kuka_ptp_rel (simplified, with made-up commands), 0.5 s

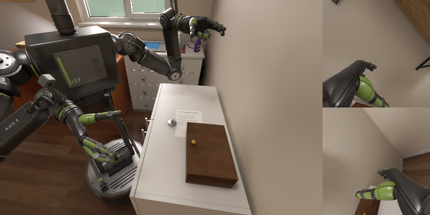R joints 50 39 -60 143 7 -79 153, 441 -23 273, 48 85 -21, 83 -52 -22, 88, tips 54 14 123, 22 116 120, 4 119 123, -13 113 120, -28 104 103. L joints 21 47 51 144 55 -99 96, 365 407 446, 88 -43 -21, -45 -89 -7, 96, tips 15 12 123, 23 -106 124, 6 -106 125, -10 -39 68, -21 -38 60. Torso joints 408. Camera 726 -80 581, -61 46 -65, 60 80 -1

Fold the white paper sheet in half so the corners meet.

R: GRIP(30.3)
R: SET_thumb({thumb_x -17.5, thumb_y 54.6, thumb_z -33.2})
R: SET_index({index_x 1.3, index_y 10.2, index_z -11.3})
R: SET_middle({middle_x 0.9, middle_y 20.3, middle_z -15.7})
R: SET_ring({ring_x -2.9, ring_y 22.7, ring_z -17.3})
R: SET_little({little_x -8.4, little_y 14.6, little_z -13.6})
L: SET_ring({ring_x 0.0, ring_y -0.9, ring_z 0.5})
